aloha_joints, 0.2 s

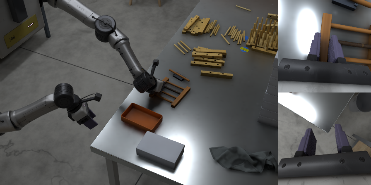R joints 47 34 -39 99 -128 85 -5, 606 -194 143, 40 28 -87, 70 -71 10, 42. L joints 73 4 -107 32 52 -92 -57, 684 243 25, 6 76 -64, 100 -8 0, 19. Torso joints 283. Base. Camera 1320 -938 1276, -39 60 -70, 86 51 -3
[1.278, 0.067, -1.861, 0.555, 0.907, -1.606, -0.991, 0.21, 0.816, 0.585, -0.685, 1.727, -2.231, 1.487, -0.090, 0.45, 0.283, 0.000, 0.000, 0.000]

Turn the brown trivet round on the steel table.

[1.302, 0.121, -1.867, 0.673, 0.896, -1.619, -0.976, 0.00, 0.818, 0.561, -0.689, 1.717, -2.253, 1.474, -0.064, 0.45, 0.283, 0.000, 0.000, 0.000]
